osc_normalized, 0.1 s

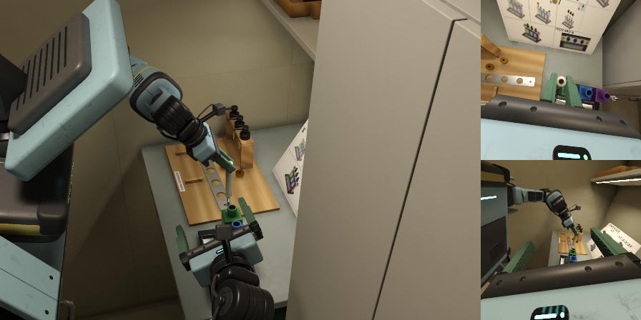R 370 -91 410, -8 99 -7, 94 10 34, 110. L 459 270 247, 64 2 -77, 3 -100 0, 16. Base. Camera 282 -795 1081, 15 78 -60, 98 -17 2

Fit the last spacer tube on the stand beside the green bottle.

[0.000, 0.000, 0.000, 0.000, 0.000, 0.000, -1.00, 0.001, 0.000, -0.013, 0.000, 0.000, 0.000, 0.99, 0.000, 0.000, 0.000]
